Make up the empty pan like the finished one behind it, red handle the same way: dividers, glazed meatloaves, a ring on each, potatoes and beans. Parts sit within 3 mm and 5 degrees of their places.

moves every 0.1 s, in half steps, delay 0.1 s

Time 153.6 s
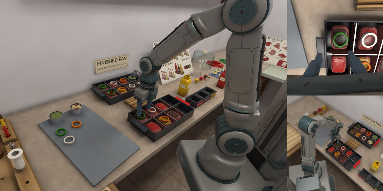C532 R510621410501600499565500576057e562503368

R391500485500490500500
R391500485500490502500
R393500485500490502500
R393500485500488502500
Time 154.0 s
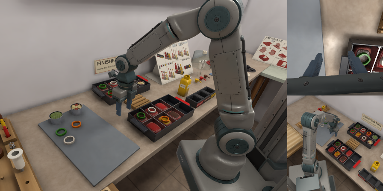C532 R488621407501600499558500581057e548508369

R393500485500488500500
R393500485500488500500
R391500485500490502500
R391502485500490502500
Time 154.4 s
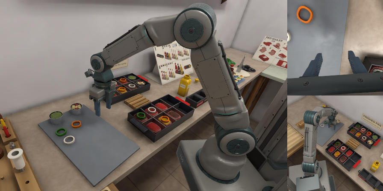C532 R465621404502600499551500586057e534516370

R393506485500490502500
R396512487500488500500
R416522488500490502500
R442528491500492502500
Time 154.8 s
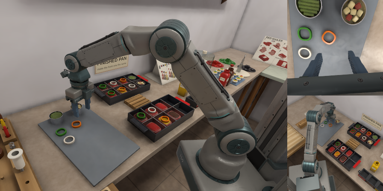C532 R443623401502600499545500590057e519527371

R472520497
hold
hold
hold
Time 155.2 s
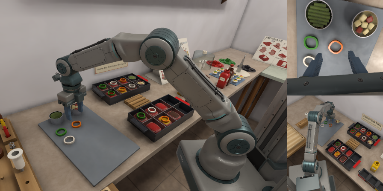C532 R438626400501600499542500591057e514534372

R500522500500498500497
R500546500500496500500
R502558502500496500497
R500554502
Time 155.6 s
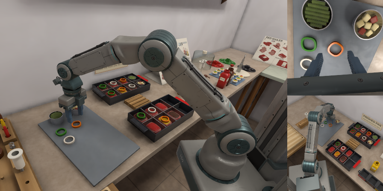C532 R438632400501600499541500591051e513535373

R500542500500500500497
R500530498
R500514500
R502506500
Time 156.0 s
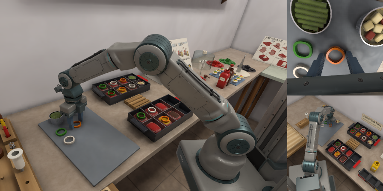C532 R438640400501600499541500591048e510539373

hold
R500500500
hold
R500500500500500500497
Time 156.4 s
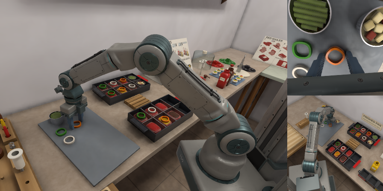C532 R438641400501600499541500591048e510539373

hold
R500500500500500500497
hold
R500500500500500500497
